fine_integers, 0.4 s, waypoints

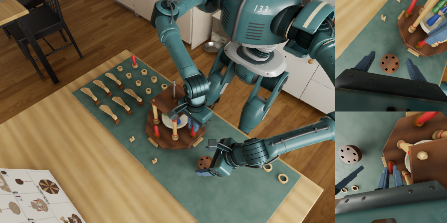R 479 102 92, 0 0 -100, 0 -100 0, 12. L 541 211 69, 21 -59 -78, -94 -35 1, 85. Base. Camera 864 421 833, -39 -46 -79, -72 69 -5
47901,10194,9163,31409,1,45,1229,54051,21081,6926,21781,-15065,7514,8536,0,0,0

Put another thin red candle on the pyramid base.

47894,10195,9049,31408,6,32,2429,54065,21086,6900,21781,-15062,7509,8536,1,0,0
